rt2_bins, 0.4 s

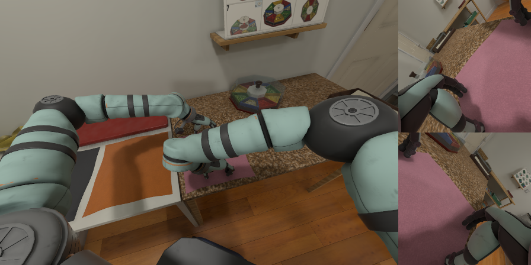R 394 73 820, -5 -4 -100, 52 -86 1, 60, tips 12 3 105, 18 76 105, 4 75 105. L 561 173 820, 6 1 -100, -51 86 -2, 60, tips 13 -3 104, 18 -76 106, 3 -76 105. Base. Head 20 36. Camera 201 32 1266, 60 28 -75, 33 -94 -8

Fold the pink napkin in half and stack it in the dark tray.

0 129 128 124 128 128 128 65 128 128 128 128 128 128 128 128 128 129 127 124 128 128 128 65 128 128 128 128 128 128 128 128 128 128 128 128 128 128
